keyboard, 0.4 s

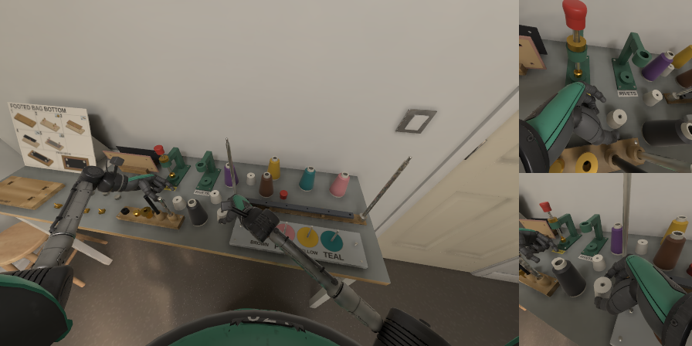R -126 524 326, -68 73 5, 6 -1 100, 21, tips 15 20 124, 15 69 125, 6 44 65, -10 41 57, -21 41 53. L -360 532 417, 70 68 -22, -4 -28 -96, 43, tips 15 -7 124, 16 -86 125, 6 -43 75, -10 -40 66, -21 -39 60. Base. Head 4 44. Camera 595, 0 71 71, 100 0 0

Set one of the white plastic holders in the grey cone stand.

R> d78 r48 w9 e6 x15 middle 0 1 -2 ring -1 1 0 little 0 0 -1 L> x1
